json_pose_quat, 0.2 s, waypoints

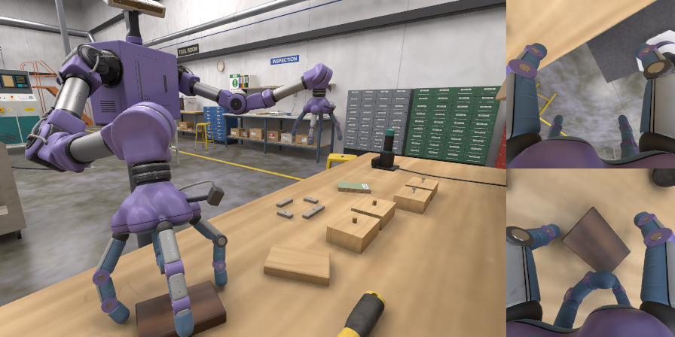R 643 -669 20, 26 -23 -94, -68 -74 -1, 135, tips 0 -85 179, 109 0 179, 0 70 179, 26 0 114. L 764 307 161, -3 15 -99, -11 -98 -15, 195, tips 0 110 179, 110 0 179, 0 -110 179, -110 0 179. Camera 885 -952 321, -32 91 -26, 94 33 0
{"right": {"position": [0.643, -0.669, 0.020], "rotation": [0.061, 0.917, -0.358, 0.165], "gripper": 0.135, "thumb": [0.000, -0.085, 0.179], "index": [0.109, 0.000, 0.179], "middle": [0.000, 0.070, 0.179], "ring": [0.026, 0.000, 0.114]}, "left": {"position": [0.764, 0.307, 0.161], "rotation": [0.075, -0.996, 0.053, 0.018], "gripper": 0.195, "thumb": [0.000, 0.110, 0.179], "index": [0.110, 0.000, 0.179], "middle": [0.000, -0.110, 0.179], "ring": [-0.110, 0.000, 0.179]}}

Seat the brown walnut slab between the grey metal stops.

{"right": {"position": [0.643, -0.669, 0.021], "gripper": 0.116, "thumb": [0.000, -0.065, 0.180], "middle": [0.000, 0.059, 0.179]}, "left": {"position": [0.764, 0.306, 0.161]}}
